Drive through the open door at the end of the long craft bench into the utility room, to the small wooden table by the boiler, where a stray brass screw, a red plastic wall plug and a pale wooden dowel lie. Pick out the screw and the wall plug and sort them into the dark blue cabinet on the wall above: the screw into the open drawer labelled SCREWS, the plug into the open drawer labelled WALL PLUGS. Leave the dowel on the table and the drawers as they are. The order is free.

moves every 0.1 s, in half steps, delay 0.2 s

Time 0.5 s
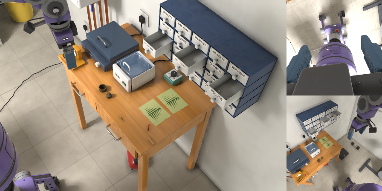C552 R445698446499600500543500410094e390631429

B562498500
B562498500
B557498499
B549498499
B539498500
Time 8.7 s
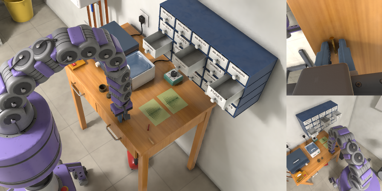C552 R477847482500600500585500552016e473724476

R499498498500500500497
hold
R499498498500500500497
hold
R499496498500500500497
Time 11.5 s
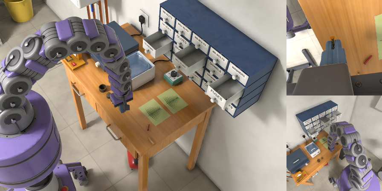C552 R478827485499600502590500544003e469705471

R512418538508534504500
R512416538510534503500
R515416538510536503500
R513418540510536503500
R516416540510536500500
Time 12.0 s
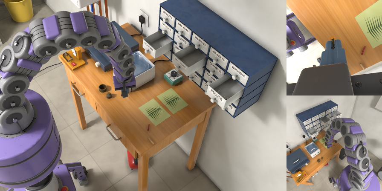C552 R482807494499600509599500516003e464689468

R514414537509536499500
R514416537508536501500
R516416540510534500500
R517416537509534499500
R515416536508536497500
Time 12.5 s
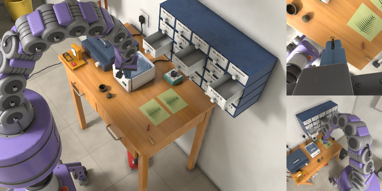C552 R486785505503598517598500482003e457674468

R518416539508536497500
R519416541509534496500
R523422540509534496500
R533428543508536497500
R550440553508536497500
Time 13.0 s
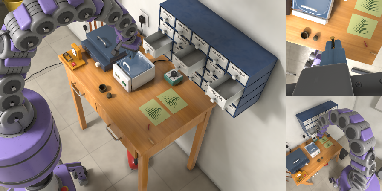C552 R491763516513597522587500451003e448662473

R562454559508534494500
R574470560507530493500
R579490559505526494500
R569518549505520497500
R554540538504514495500
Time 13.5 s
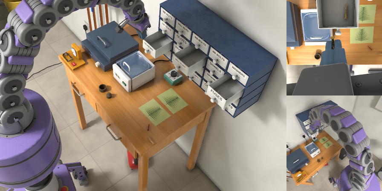C552 R507751531523595522568500427003e451664487

R537548521504508495500
R520556508
R511552502
R504552499
R503550498
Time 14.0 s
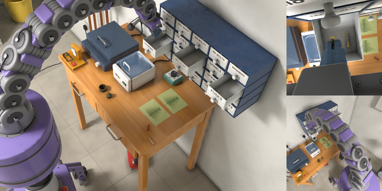C552 R518763540526594521561501421003e459677494

R503544498
R503534498
R500522497
hold
hold
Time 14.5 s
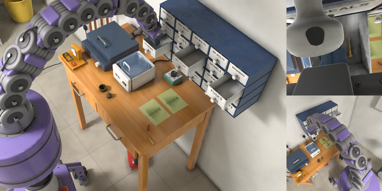C552 R519775541527594521561500421003e461683496

hold
hold
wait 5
R499496496500502500510
hold
R499496498500500500500
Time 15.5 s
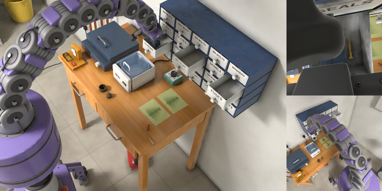C552 R519775540527594521561500421003e461683496

hold
R498490497
R497478495
R495462493
R495448493
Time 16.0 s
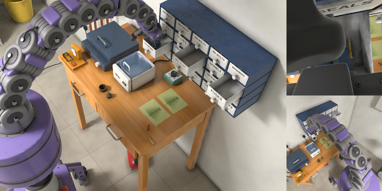C552 R519774540527594521561500421013e461682496

R493436490
R490426490498502501500
R486426488
R480432482
R475446479500500500500
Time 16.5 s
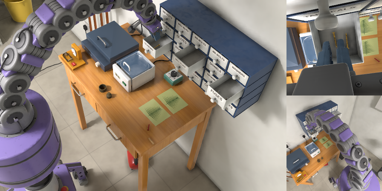C552 R518759539527594521560500420013e456672492

R472462478
R476476480
R481482484
R487490489
hold
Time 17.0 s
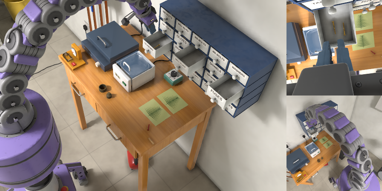C552 R511748534528594521560500420013e450663488

hold
R499498496
hold
hold
R490496485500498500503
R482498471498494501508
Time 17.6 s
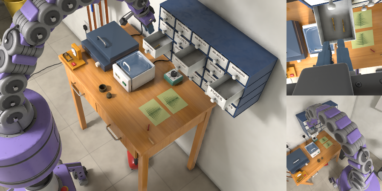C552 R510748533527594520560500420013e449663487

R470500450496488505500
R465504437495482506505
R465520419493478507500
R468540410491474509500
R485558413491472509500
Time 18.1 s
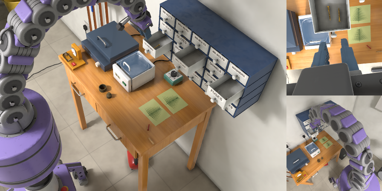C552 R504749523522595520568500427026e447659477

R498574418490472510500
R510584427489474508500
R514588434489474505500
R514588434489474505500
R514588434489474505500
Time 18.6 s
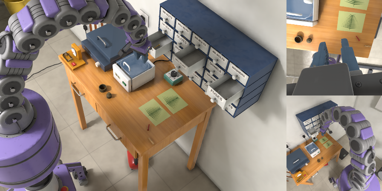C552 R502768502511598517584500446026e459668465

R517586437488474504500
R517588437490476503500
R518590438490476503500
R517590441491478501500
R515594448490480500500
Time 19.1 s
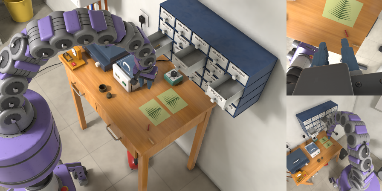C552 R507793485502600509595501468026e472686460

R515594455492482499500
R509598464493486500500
R508596473494490499500
R504590482496492498500
R503578490
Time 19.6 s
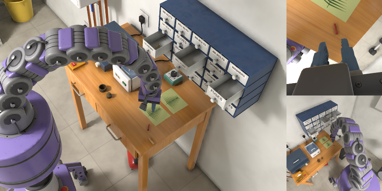C552 R510820472499600502599501485026e481708459

R502562496
R502548499499500496500
R500534500
R501522502
hold
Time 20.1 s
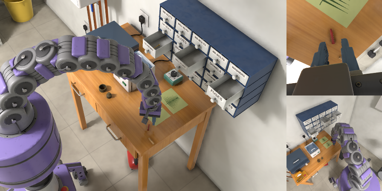C552 R511839470500600500599500488026e484722461

R498500501500500500500
hold
hold
hold
hold
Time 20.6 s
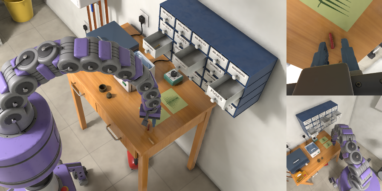C552 R511841470500600500599500488026e485724462

R496498501
hold
hold
hold
R497508500500502500497
R493516500500506500500
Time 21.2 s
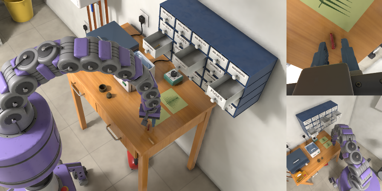C552 R511841470500600500599500488026e484724462

R492520499
R493520497500502500497
R496518498
R497512500500500500497
hold
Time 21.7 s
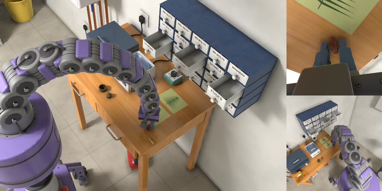C552 R510846470500600500599500485020e485729463

R500498500
R500498500502500499497
hold
R499496498500500500497
hold
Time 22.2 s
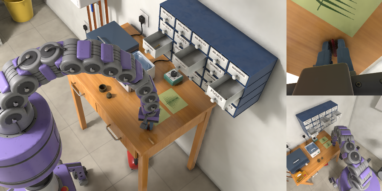C552 R510847470500600501599500485014e485730463

R497496500500500500497
hold
R499498498500500500497
R499498498
hold
